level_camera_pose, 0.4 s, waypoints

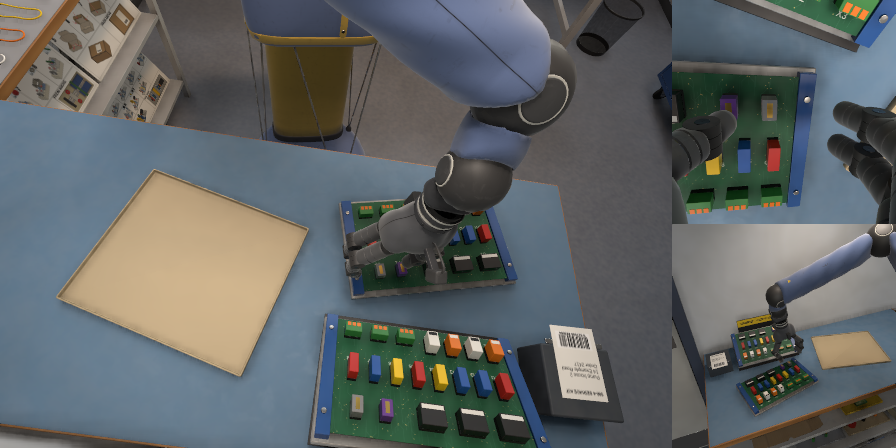R 133 562 202, -17 99 -3, -98 -17 -12, 80, tips 0 -52 177, 15 50 178, -15 50 178. Camera 657, 8 90 43, 100 -9 0
R533641300483599497402483488080t500500500i500500500m500500500

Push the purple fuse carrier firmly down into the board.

R533644301483599497402483488080
